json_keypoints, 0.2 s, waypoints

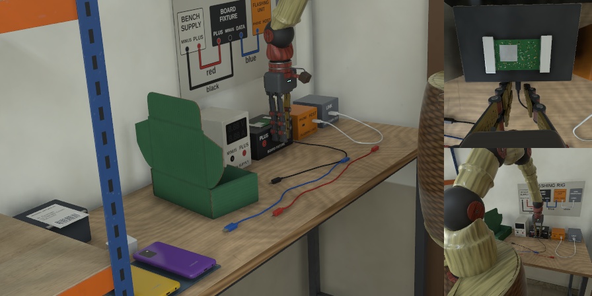R 669 144 61, 0 1 -100, 41 -91 -1, 24. Camera -880 1121 617, 85 -43 -31, -47 -88 -7
{"arm": {"points": [669.3, 143.7, 180.8, 659.8, 164.3, 60.9, 677.9, 124.5, 60.6]}}

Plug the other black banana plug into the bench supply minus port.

{"arm": {"points": [624.2, 157.7, 202.7, 609.1, 174.7, 82.8, 638.5, 142.2, 82.5]}}
